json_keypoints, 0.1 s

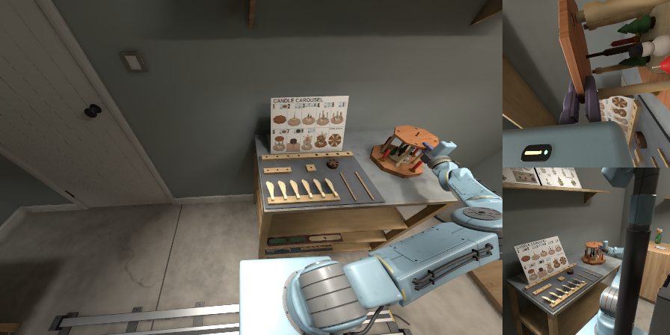R 571 -630 165, 99 -11 0, 0 0 -100, 9. Base. Camera 20 181 661, 68 -3 -73, -5 -100 0
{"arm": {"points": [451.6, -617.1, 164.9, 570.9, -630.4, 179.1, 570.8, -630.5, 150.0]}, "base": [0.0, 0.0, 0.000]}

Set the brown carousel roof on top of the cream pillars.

{"arm": {"points": [451.6, -617.1, 159.4, 570.9, -630.4, 169.5, 570.9, -630.5, 149.4]}, "base": [0.0, -0.1, 0.000]}
